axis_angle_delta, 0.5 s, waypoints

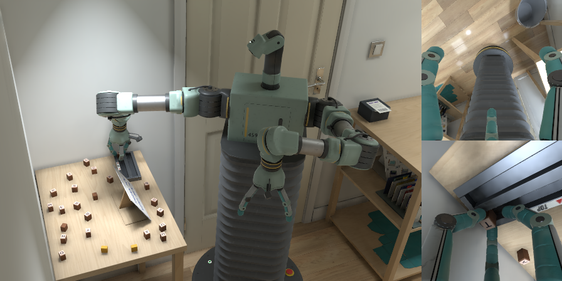R -117 -638 34, -10 -10 -99, 83 -56 -3, 27, tips 0 -19 146, 23 13 147, -16 10 147. L 487 21 358, 0 0 -100, 50 -87 0, 142, tips 0 82 147, 71 -41 147, -71 -41 147. Base. Camera 1648 -18 1361, -82 -10 -56, -14 99 4

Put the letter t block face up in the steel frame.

right position: 0.1 0.0 -0.1; rotation: -0.64 -0.59 0.48 0.1; thumb: 0.0 -0.1 0.3; index: 0.1 0.0 0.0; middle: 0.0 -0.3 -0.1
left position: 0.1 0.0 0.0
base: 0.0 0.0 0.0
